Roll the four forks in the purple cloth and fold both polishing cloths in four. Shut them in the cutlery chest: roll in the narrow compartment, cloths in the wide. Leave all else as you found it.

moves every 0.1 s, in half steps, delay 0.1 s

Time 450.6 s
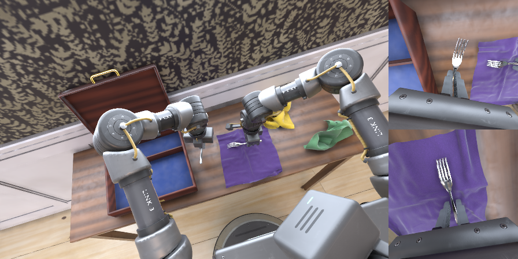C559 R528721356500600500488500599015e580618355 L478705348501600500600499491005e439603312

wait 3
R500490500
R500474500500500500503e503474495
R501458498
R501450498
R501460498
R500480500
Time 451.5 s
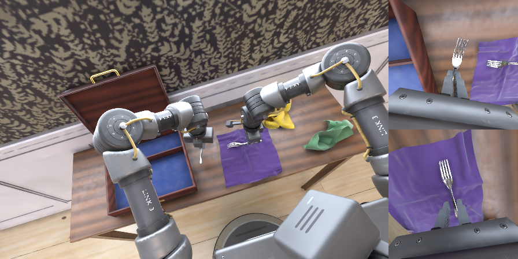C559 R528713356500600500488500599018e582611354 L478705348501600500600499491005e439603312

hold
hold
R500500500
hold
hold
R512494503501500503500 L507498499500508500500
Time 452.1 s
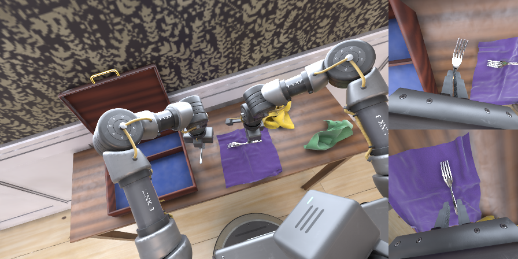C559 R528711356500600500488500599018e582610354 L478705348501600500600499491005e439603312

R522488506500500504504 L513498500500516500500
R529482509499500506500 L521498501500522500500
R533480509497500505500 L523496502500524500500
R536478513497500505500 L524496500500526500500
R537476511498500508504 L524498500500528500500
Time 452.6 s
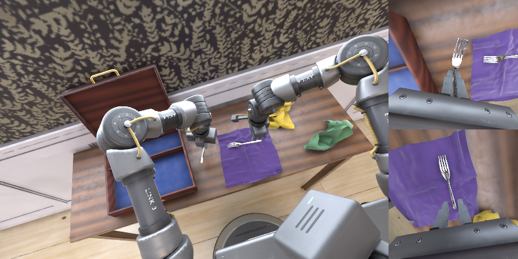C559 R534708358496600499488501599022e593608355 L482705349501600499597499475005e443602313

R539476512498500508500 L526498501500528500500
R540476513498500508500e563484494 L528496502500530500500
R542476514498500508500e562484492 L529496500500532500500
R542476514497500507504e560486491 L529498500500532500500
R542476514497500507500 L530498501500530500500
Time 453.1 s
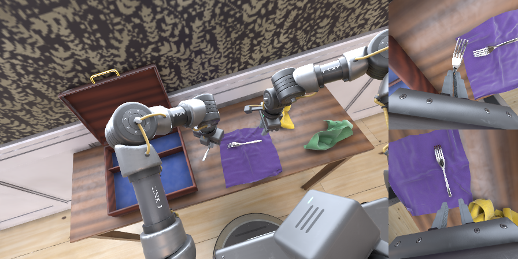C559 R544702361489599498488501599030e608604353 L488704349500600499587499451005e449600315

R541476515498500508500 L532498502500532500500e533490505
R541480515499500506500 L533498500500532500500e534490503
R541482515497500505500 L535498501500532500500
R540482515497500505500 L537500502501532498500
R541482517499500506500 L541504502501532498500
